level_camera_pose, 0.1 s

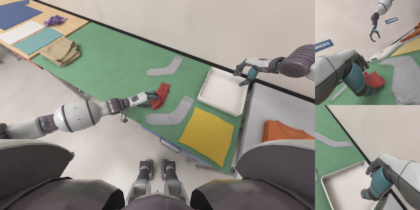R 481 487 423, 0 100 1, -1 -1 100, 55, tips 21 20 153, 30 96 155, 6 96 154. L -37 655 361, 57 77 29, -68 64 -36, 66, tips 21 -15 153, 30 -101 155, 6 -101 155. Base. Head 0 63. Camera 1514, 0 89 45, 100 0 0
R620622356500600501499499600055t500500500i500500500m500500500 L491664340557577529432564464066t500500500i500500500m500500500 B500500500 E500500

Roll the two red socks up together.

R620622356500600501499499600056 L493667341558576529432565465061t500496500i500502500m500501500
